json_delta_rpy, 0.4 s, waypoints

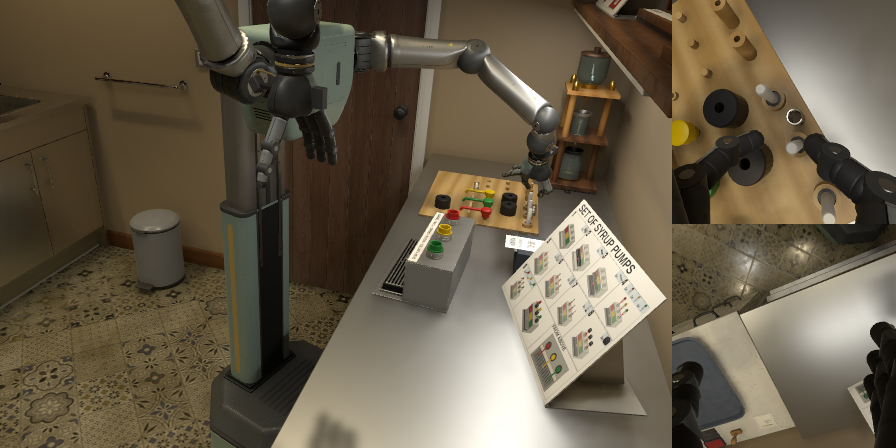R 449 -499 1321, 0 0 -100, 0 100 0, 126, tips 0 -75 145, 23 74 147, 0 74 147, -23 74 147. L 578 567 969, -8 53 -84, 93 -26 -25, 31, tips 0 25 145, 23 -100 132, 0 -24 146, -23 -102 129. Base. Camera 974 -1141 1626, -51 74 -44, 82 58 3

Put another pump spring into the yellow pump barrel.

{"right": {"position": {"x": 0.3, "y": -0.1, "z": -0.2}}, "left": {"position": {"x": 4.2, "y": 30.6, "z": -38.7}, "rotation": {"roll": 0.4, "pitch": 0.5, "yaw": 6.8}, "thumb": {"thumb_x": 0.0, "thumb_y": 0.1, "thumb_z": -0.1}, "index": {"index_x": 0.0, "index_y": -3.4, "index_z": -3.3}, "middle": {"middle_x": 0.0, "middle_y": 0.3, "middle_z": -0.1}, "ring": {"ring_x": 0.0, "ring_y": 0.3, "ring_z": 0.0}}}
